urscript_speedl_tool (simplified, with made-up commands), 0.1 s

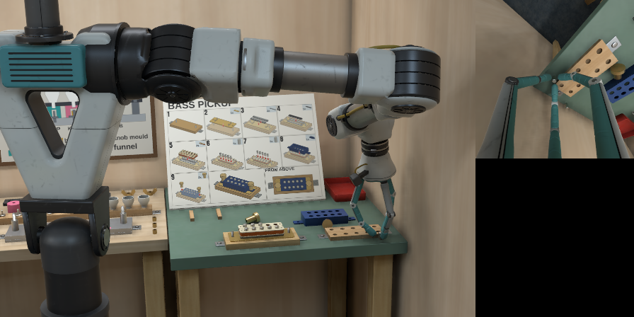R 313 633 1592, 10 99 14, -30 -10 95, 17, tips 0 -15 200, 13 7 199, -13 7 199. Base. Camera 653, -1 27 96, 100 3 0

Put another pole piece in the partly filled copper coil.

speedl(in_tool([0.000, 0.000, 0.000, 0.00, 0.00, 0.00]), a=5)
rq_move(244)
set_thumb([0.000, 0.000, 0.000])
set_index([0.000, 0.000, 0.000])
set_middle([0.000, 0.000, 0.000])
set_base([0.000, 0.000, 0.00])
